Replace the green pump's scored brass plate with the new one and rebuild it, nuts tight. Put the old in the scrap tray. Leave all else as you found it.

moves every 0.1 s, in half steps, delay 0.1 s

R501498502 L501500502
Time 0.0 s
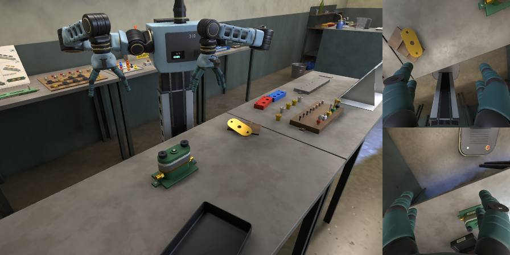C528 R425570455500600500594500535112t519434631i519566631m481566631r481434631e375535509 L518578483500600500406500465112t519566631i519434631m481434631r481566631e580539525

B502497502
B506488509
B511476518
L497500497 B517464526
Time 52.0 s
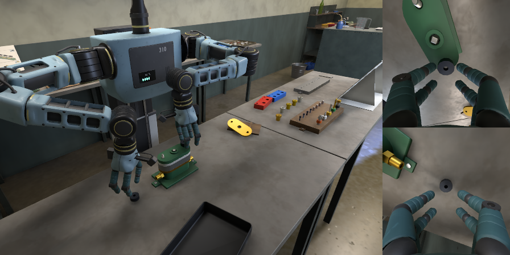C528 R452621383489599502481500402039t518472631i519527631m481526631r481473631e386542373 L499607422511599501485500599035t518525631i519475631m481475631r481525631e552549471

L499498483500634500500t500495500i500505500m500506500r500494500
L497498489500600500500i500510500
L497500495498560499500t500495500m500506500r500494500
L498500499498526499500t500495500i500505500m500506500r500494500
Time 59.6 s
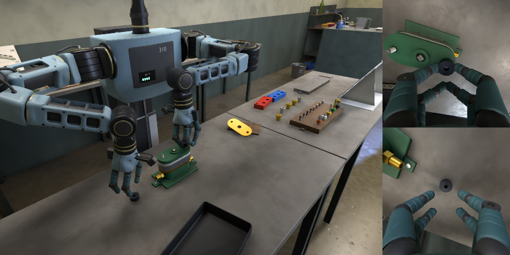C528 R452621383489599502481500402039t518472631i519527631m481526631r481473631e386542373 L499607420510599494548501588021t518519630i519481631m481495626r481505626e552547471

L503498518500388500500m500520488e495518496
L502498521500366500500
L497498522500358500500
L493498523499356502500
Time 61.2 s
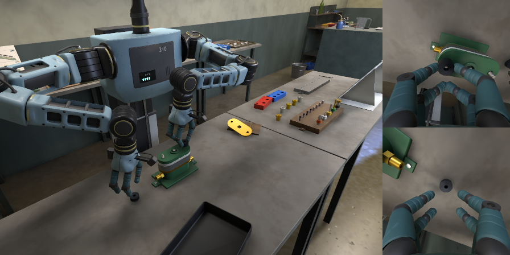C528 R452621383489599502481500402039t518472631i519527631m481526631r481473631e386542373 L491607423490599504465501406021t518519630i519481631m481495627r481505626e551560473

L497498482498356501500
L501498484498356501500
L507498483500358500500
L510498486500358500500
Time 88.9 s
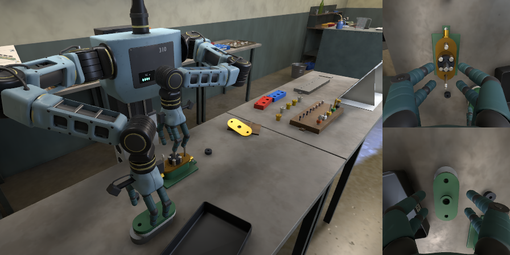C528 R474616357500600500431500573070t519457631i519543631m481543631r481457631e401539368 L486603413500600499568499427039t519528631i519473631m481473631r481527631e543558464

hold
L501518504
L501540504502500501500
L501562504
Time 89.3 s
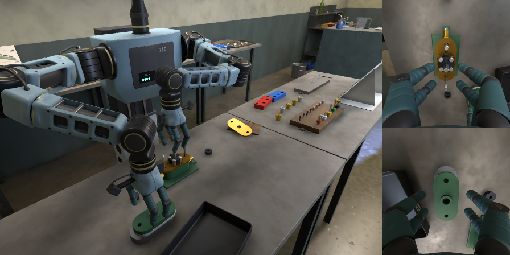C528 R474616357500600500431500573070t519457631i519543631m481543631r481457631e401539368 L486606414500600500568500427039t519528631i519473631m481473631r481527631e543559465

L501570502
L499562502
L499548504
L499528504
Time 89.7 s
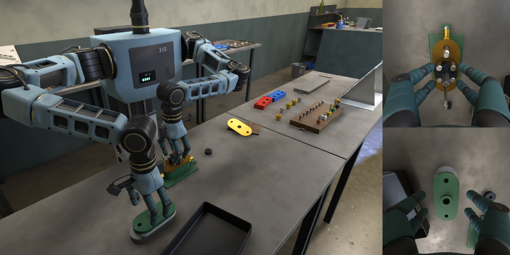C528 R474616357500600500431500573070t519457631i519543631m481543631r481457631e401539368 L486617414500600501569500427039t519528631i519473631m481473631r481527631e542563466

hold
L501504502
hold
Lt500495500i500504500m500505500r500495500
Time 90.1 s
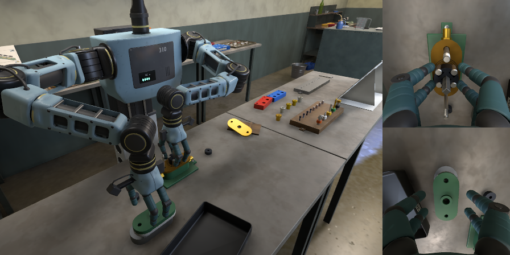C528 R474616357500600500431500573070t519457631i519543631m481543631r481457631e401539368 L486618414500600500569500427039t519528631i519473631m481473631r481527631e542564466

hold
Li500504500
Lt500496500i500504500m500499500r500501500
Lt500496500i500504500m500499500r500501500
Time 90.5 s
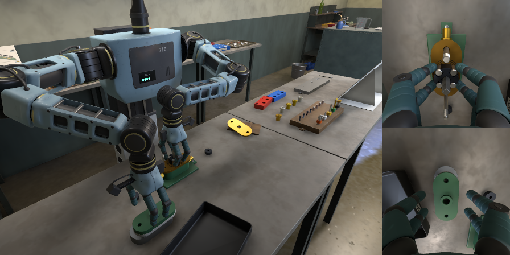C528 R474616357500600500431500573070t519457631i519543631m481543631r481457631e401539368 L486618414500600500569500427031t519523631i519476631m481475631r481524631e542564466

Lt499500500i500501500m500502500r500498500
Lt500498499i500505498m500509498r500493498
Lt500495498i500510497m500513497r500488497
Lt500492497i500512496m500514496r500486496
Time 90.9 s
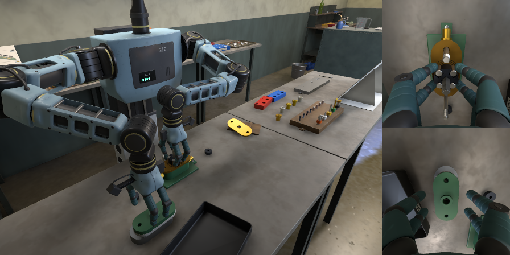C528 R474616357500600500431500573070t519457631i519543631m481543631r481457631e401539368 L486619414500600500569500427027t519521630i519479630m481476631r481524631e542564466

hold
Lt500494498i500510497
Lm500513496
Lr500487496
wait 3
Lt499495499
hold
hold
Lt500495499
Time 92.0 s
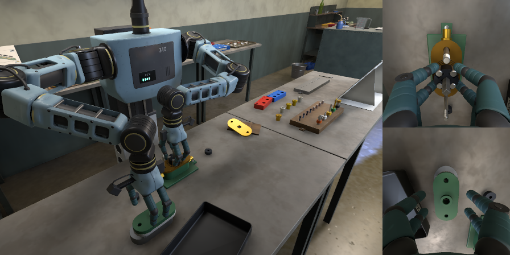C528 R474616357500600500431500573070t519457631i519543631m481543631r481457631e401539368 L486619414500600500569500427024t519520630i519480630m481477631r481523631e542564466

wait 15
Lr500486496
hold
hold
hold
hold
hold
Lm500514496
hold
hold
hold
hold
hold
hold
hold
hold
hold
hold
hold
hold
hold
hold
Li500509498
hold
hold
hold
Li500509497
hold
hold
Lm500514495
hold
hold
hold
hold
hold
hold
hold
hold
hold
hold
Lt500497499i500507498m500510497r500489497
Lt500499499i500502499m500504499r500496499
Lt500501500i500499500m500499500r500501500
Lt500503500i500497500m500497500r500503500
Lt500503500r500503500
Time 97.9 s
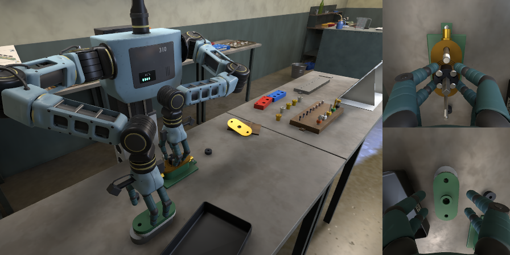C528 R474616357500600500431500573070t519457631i519543631m481543631r481457631e401539368 L486619414500600500569500427026t519521630i519478630m481475631r481524631e542564466

Lm500498500
Li500499500m500500499r500501500
Lm500501500r500499500
Lm500501500r500499500
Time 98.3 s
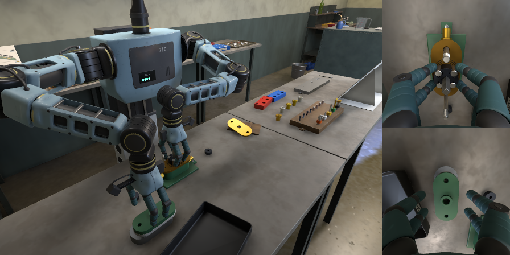C528 R474616357500600500431500573070t519457631i519543631m481543631r481457631e401539368 L486618414500600500568500427031t519523630i519476631m481474631r481526631e542564466

hold
hold
L498500501
Lt499497501i500504500m500504500r500495500
L498500501
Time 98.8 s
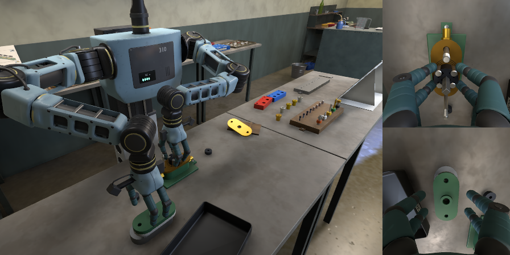C528 R474616357500600500431500573070t519457631i519543631m481543631r481457631e401539368 L486619413500600500569500427031t519523630i519476631m481475631r481526631e542564466

L498500501t499502501i500499500m500504500
Lt500499500i500502500m500502500
Lt500496498i500507498m500507498r500493498
Lt500491497i500513496m500511496r500488496
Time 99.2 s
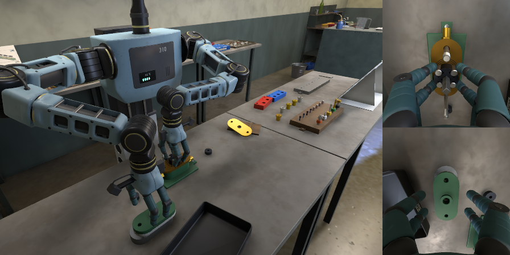C528 R474616357500600500431500573070t519457631i519543631m481543631r481457631e401539368 L486619413500600500569500427031t519524631i519476631m481476631r481524631e542564465

Lt500491497i500513496m500512496r500487496
hold
hold
hold
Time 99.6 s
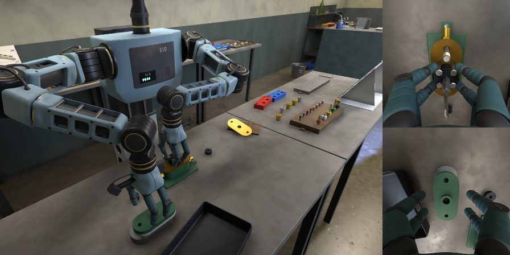C528 R474616357500600500431500573070t519457631i519543631m481543631r481457631e401539368 L486619413500600500568500427027t519521630i519478630m481477630r481523631e542564466

hold
hold
hold
hold
hold
hold
hold
hold
hold
hold
hold
hold
hold
hold
hold
hold
hold
Lr500487496
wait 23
Lt500494499
hold
hold
hold
hold
hold
hold
hold
hold
Lt499493498
hold
hold
hold
hold
hold
hold
hold
hold
hold
hold
hold
hold
Li500511497
hold
hold
hold
hold
L498488501
L499476504
L497456503
L497442503
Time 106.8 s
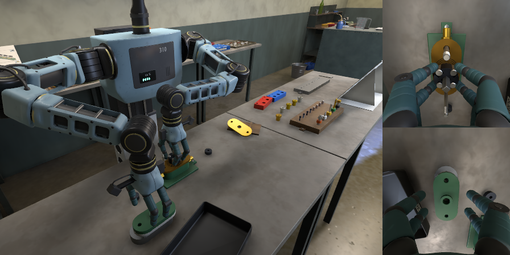C528 R474616357500600500431500573070t519457631i519543631m481543631r481457631e401539368 L486616413500600500569500427027t519521630i519479630m481477630r481523631e542563465

L498434501498500499500
L499432502m500511497
L499432502
R499494504 L506434502
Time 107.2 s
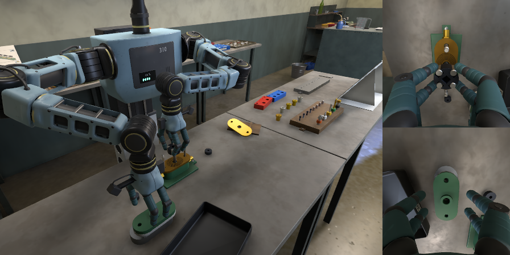C528 R474616357500600500431500573070t519457631i519543631m481543631r481457631e401539368 L486607413500600500569500427027t519521630i519478630m481477630r481523631e542560464

R500476506e502486501 L527446502
R503452511 L556458502m500512497e535462521
R508432528 L589476502e553462539
R513426546 L616486502e560474552
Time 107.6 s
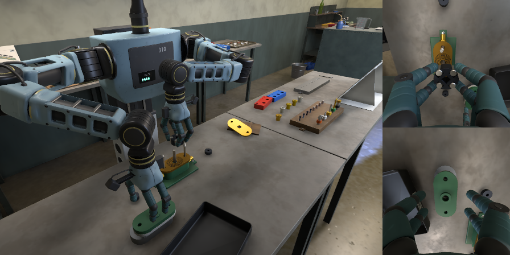C528 R474610358500600500431500573070t519457631i519543631m481543631r481457631e400536368 L494598413500600500568500427027t519521630i519478630m481477631r481522631e547553467

R518436577 L632494500
R523452603 L634500501
R525472625 L623516500
R528486634 L606534501
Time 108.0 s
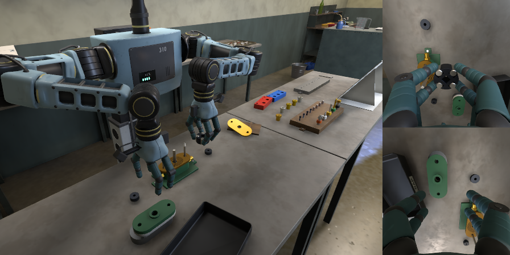C528 R478600374500600499431500573070t519457631i519543631m481543631r481457631e402533368 L516598413500600500568500427027t519521630i519478630m481477631r481522631e557552478

R530496637 L579554501
R529500638e575480494 L552568501
R529500638e587478497 L529578502
R528502634e596478502 L511582503
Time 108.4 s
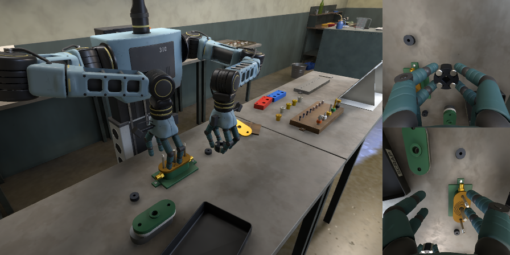C528 R482600394499600499432500573070t519457631i519543631m481543631r481457631e410531367 L527607413500600500569500427027t519521630i519478630m481477631r481522631e559554482

R524510614 L503582503
R517518587 L499582504
R509516553 L499578504
L498568501
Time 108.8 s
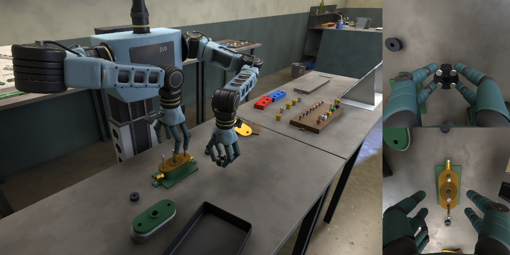C528 R486602413499600499431500573070t519457631i519543631m481543631r481457631e428528368 L528624413500600500569500427027t519521630i519478630m481477631r481522631e558562483

L498552501
L498534501t500495499i500508498m500509498r500490497
L499518504t500498499i500503499m500503499r500497499
L499506502t500501500i500499500m500499500r500501500
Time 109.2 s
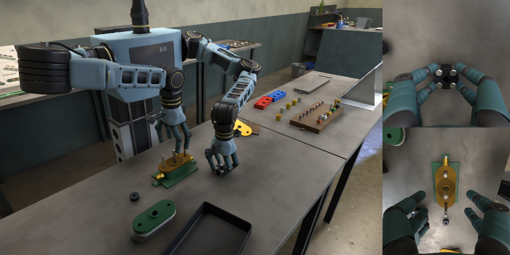C528 R486603413499600500431500573070t519457631i519543631m481543631r481457631e428528368 L528632413500600500568500427027t519521630i519478631m481477631r481523631e557565483

Lt500503500i500497500m500497500r500503500
Lt500503500i500497500m500497500r500503500
Lt500503500
hold
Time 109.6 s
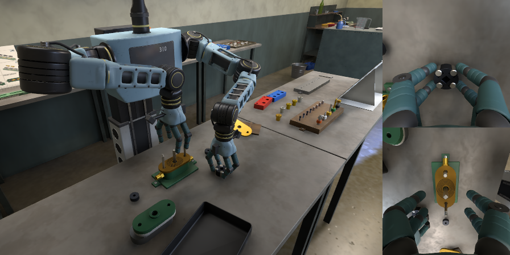C528 R486603413500600500431500573070t519457631i519543631m481543631r481457631e428528368 L528632413500600500569500427034t519525630i519475631m481474631r481526631e557565483

Li500499500r500501500
Lt500501500i500499500r500501500
Lt500501500i500498500
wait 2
L499496502t500501500
L499478502
L499456502
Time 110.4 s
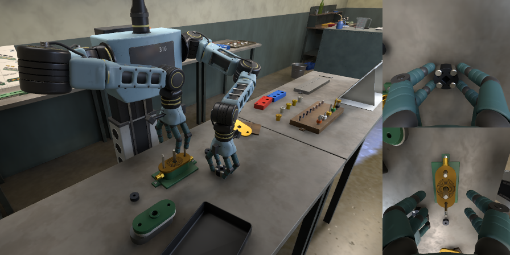C528 R486603413500600500431500573070t519457631i519543631m481543631r481457631e428528368 L528632413500600500569500427038t519527630i519473631m481473631r481527631e557565483

L499440502
L499438504
L497456503
L499476502
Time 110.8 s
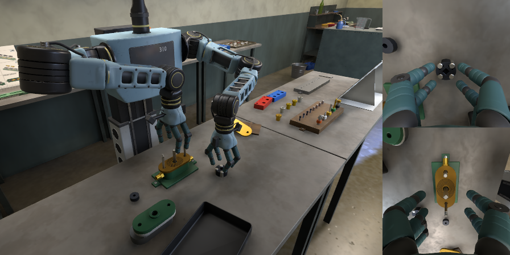C528 R486603413500600500431500573070t519457631i519543631m481543631r481457631e428528368 L528622413500600499569499427038t519527630i519473631m481473631r481527631e558561483

hold
hold
hold
R500524500
